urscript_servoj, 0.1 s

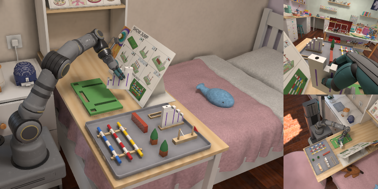R joints -6 29 38 71 -62 104 157, 518 107 142, 52 -16 -84, -30 -95 0, 11, tips 13 26 104, 20 49 105, 6 50 105. Torso joints 348. Base. Camera -56 -993 796, 46 73 -52, 87 -49 7
servoj([-0.1006, 0.5064, 0.6658, 1.2463, -1.0793, 1.8096, 2.7338])
rq_move(220)
set_thumb([0.013, 0.026, 0.104])
set_index([0.020, 0.049, 0.105])
set_middle([0.006, 0.050, 0.105])
set_torso([0.348])
set_base([0.000, 0.000, 0.0000])

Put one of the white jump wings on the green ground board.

servoj([-0.2860, 0.5042, 0.6103, 1.2406, -1.0026, 1.8246, 2.8154])
rq_move(255)
set_thumb([0.015, 0.041, 0.099])
set_index([0.018, 0.041, 0.102])
set_middle([0.005, 0.043, 0.102])
